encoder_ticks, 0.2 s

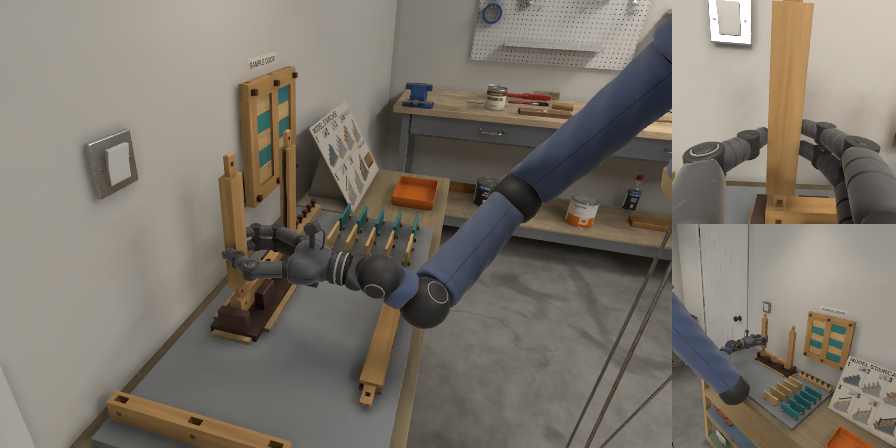R joints 29 21 -75 97 68 -29 105, 849 0 205, 100 -1 1, -1 -100 0, 33, tips 0 -29 176, 15 27 178, -15 27 178. Torso joints 881. Base. Camera 492 643 637, 23 -85 -46, -96 -28 4
2376,2281,1198,3150,2821,1720,3246,33,0,-29,176,15,27,178,-15,27,178,881,0,0,2048

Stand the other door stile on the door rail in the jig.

2370,2279,1198,3136,2817,1731,3257,18,0,-5,167,15,7,171,-15,8,172,881,0,0,2048
